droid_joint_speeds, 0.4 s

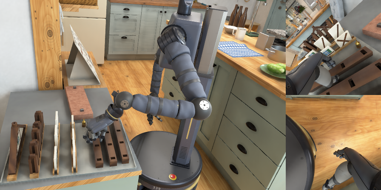R joints 21 26 -126 40 -125 12 -94, 121 -309 288, -65 17 -74, 69 -29 -67, 96, tips 15 -12 123, 21 106 124, 4 106 125, -13 107 122, -28 104 102. L joints -45 35 47 118 44 -60 15, 287 558 732, 0 0 -100, -88 -48 0, 22, tips 15 -28 124, 24 -65 125, 6 -65 125, -10 -40 62, -21 -39 56. Torso joints 601. Base. Camera -10 1325 1413, 14 -87 -48, -97 -22 12

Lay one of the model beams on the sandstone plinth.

[0.00, 0.00, 0.00, 0.00, 0.01, 0.00, 0.00, 0.00, 0.000, 0.000, 0.000, 0.000, 0.000, 0.000, 0.000, 0.000, 0.000, 0.000, 0.000, 0.000, 0.000, 0.000, 0.000, -0.02, 0.03, 0.09, 0.07, 0.05, -0.09, 0.03, 0.93, 0.000, 0.000, 0.000, 0.000, 0.003, 0.000, -0.001, 0.003, 0.001, 0.000, 0.000, -0.006, -0.001, 0.000, -0.005, 0.000, 0.000, 0.000, 0.000]
